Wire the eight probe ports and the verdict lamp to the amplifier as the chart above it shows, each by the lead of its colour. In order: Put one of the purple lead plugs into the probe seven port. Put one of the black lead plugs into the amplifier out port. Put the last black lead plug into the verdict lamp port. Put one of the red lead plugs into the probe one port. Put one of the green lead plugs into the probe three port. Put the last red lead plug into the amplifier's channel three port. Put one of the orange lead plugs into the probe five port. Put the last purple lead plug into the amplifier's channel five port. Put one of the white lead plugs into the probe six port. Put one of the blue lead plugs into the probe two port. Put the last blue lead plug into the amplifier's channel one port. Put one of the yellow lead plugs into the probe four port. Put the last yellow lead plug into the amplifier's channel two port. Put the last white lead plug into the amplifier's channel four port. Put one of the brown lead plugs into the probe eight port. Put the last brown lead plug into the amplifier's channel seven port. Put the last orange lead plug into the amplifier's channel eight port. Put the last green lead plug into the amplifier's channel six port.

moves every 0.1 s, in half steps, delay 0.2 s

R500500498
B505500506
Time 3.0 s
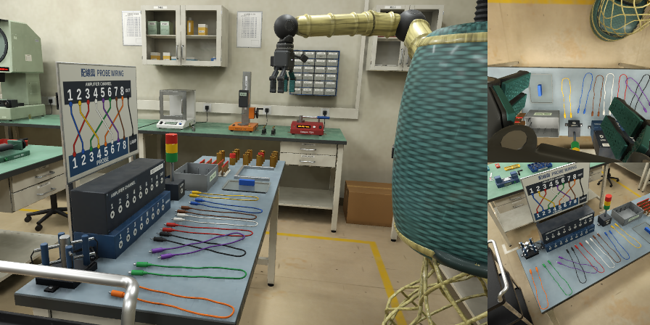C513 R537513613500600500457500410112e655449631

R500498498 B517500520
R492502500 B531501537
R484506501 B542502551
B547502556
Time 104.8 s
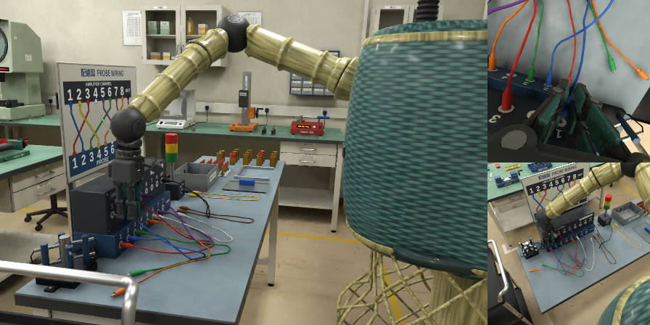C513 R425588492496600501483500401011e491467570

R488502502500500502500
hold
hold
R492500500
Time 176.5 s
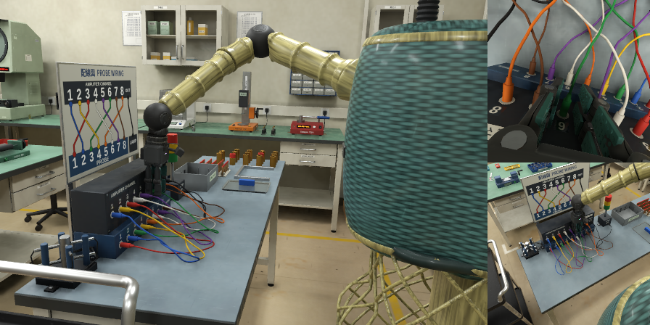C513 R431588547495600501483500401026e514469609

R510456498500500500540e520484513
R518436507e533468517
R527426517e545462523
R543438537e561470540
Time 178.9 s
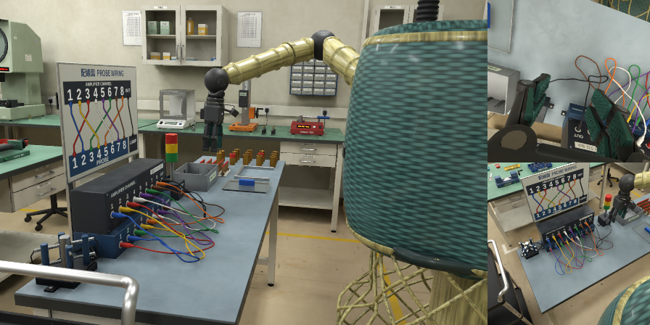C513 R473561593495600500483500401067e577468646

hold
hold
hold
hold
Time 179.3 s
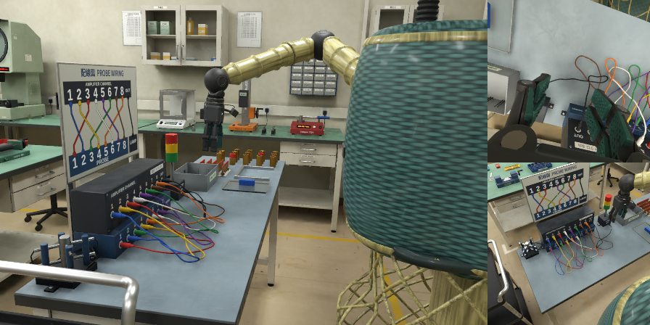C513 R473561593495600501483500401067e577468646

done
